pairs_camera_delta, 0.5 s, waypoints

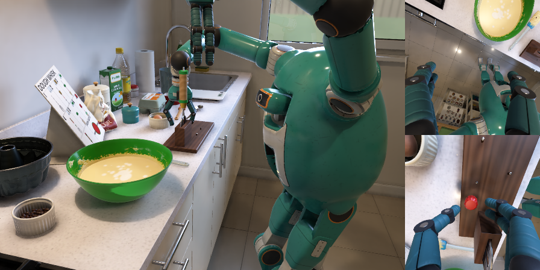R -86 -49 1277, -3 92 38, 100 6 -6, 45, tips 0 -32 146, 12 30 146, -12 31 146. L -8 -172 691, -2 93 37, -15 -37 92, 126, tips 0 75 145, 12 -74 147, -12 -74 147. Base. Camera 497, 2 -93 -37

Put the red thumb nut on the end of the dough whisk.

R: position x=-3 y=+14 z=+5 rotation rx=-0.1 ry=-0.1 rz=+0.1 grip=-22 thumb thumb_x=+0 thumb_y=+13 thumb_z=+0 index index_x=+0 index_y=-11 index_z=+0 middle middle_x=+0 middle_y=-12 middle_z=+0 | L: position x=+0 y=+0 z=+0
